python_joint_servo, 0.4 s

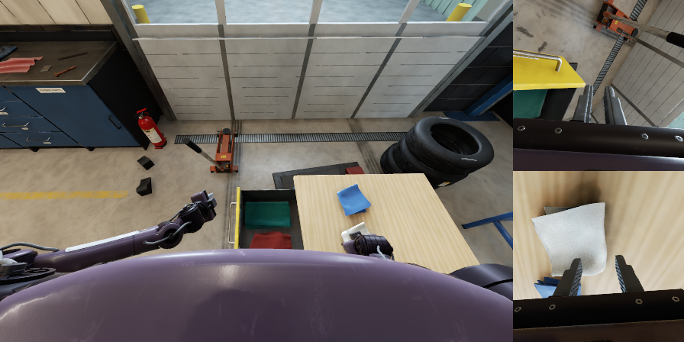R joints -44 0 21 116 -9 -59 -21, 240 -383 878, 20 -22 -96, -26 93 -27, 45. L joints 13 57 -74 110 20 -44 -3, 421 197 913, 67 -6 -74, 71 37 61, 15. Torso joints 922. Base. Head 0 58. Camera 121 1 1618, 53 0 -85, 0 -100 0
right.servo_j([-0.773, 0.004, 0.361, 2.033, -0.164, -1.035, -0.366])
right.gripper.move(0.045)
left.servo_j([0.231, 1.000, -1.291, 1.920, 0.356, -0.773, -0.045])
left.gripper.move(0.015)
torso.move(0.922)
base.move(0.000, 0.000, 0.000)
head.move(0.001, 1.011)

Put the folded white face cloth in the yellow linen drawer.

right.servo_j([-0.694, 0.182, 0.150, 1.851, 0.132, -1.067, -0.397])
right.gripper.move(0.042)
left.servo_j([0.231, 1.001, -1.292, 1.921, 0.359, -0.772, -0.046])
